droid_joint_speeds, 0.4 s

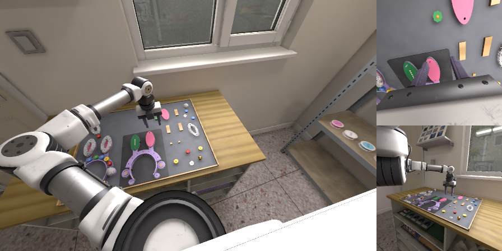R joints -55 96 94 102 85 85 132, 746 33 72, 0 -1 -100, 2 -100 1, 54. Torso joints 610. Base. Camera 245 -20 598, 63 -17 -75, -26 -96 0

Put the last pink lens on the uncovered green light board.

[0.56, -0.04, 0.04, -0.70, 0.01, 0.02, 0.01, 0.51, 0.000, 0.000, 0.000, 0.000]
